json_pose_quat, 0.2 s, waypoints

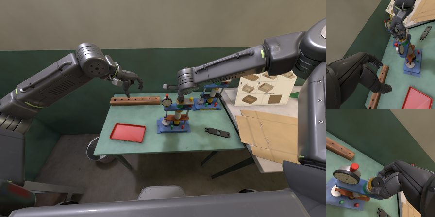R 534 -118 284, -1 0 -100, 96 -27 -1, 27, tips 16 19 104, 19 59 105, 4 58 105, -9 35 48, -18 35 43. L 508 106 363, 0 0 -100, -76 65 0, 56, tips 13 -5 105, 20 -73 105, 5 -73 105, -8 -33 55, -18 -33 50. Base. Head -3 50. Camera 131 -3 688, 64 -3 -77, -5 -100 0
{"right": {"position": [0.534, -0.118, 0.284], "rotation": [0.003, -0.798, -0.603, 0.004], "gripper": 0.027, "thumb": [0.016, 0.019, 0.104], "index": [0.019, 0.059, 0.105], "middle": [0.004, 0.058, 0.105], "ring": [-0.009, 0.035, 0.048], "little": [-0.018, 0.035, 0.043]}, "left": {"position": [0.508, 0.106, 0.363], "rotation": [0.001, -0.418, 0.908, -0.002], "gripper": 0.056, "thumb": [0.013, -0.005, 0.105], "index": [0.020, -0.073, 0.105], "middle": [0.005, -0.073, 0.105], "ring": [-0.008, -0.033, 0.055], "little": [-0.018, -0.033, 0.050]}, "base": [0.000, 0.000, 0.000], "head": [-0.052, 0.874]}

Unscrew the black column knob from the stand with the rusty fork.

{"right": {"rotation": [0.003, -0.625, -0.781, -0.002], "gripper": 0.012, "thumb": [0.014, 0.048, 0.094], "index": [0.018, 0.044, 0.101], "middle": [0.004, 0.044, 0.099], "ring": [-0.009, 0.036, 0.047]}, "left": {"rotation": [-0.001, -0.419, 0.908, -0.001], "middle": [0.005, -0.072, 0.105]}, "head": [-0.051, 0.874]}
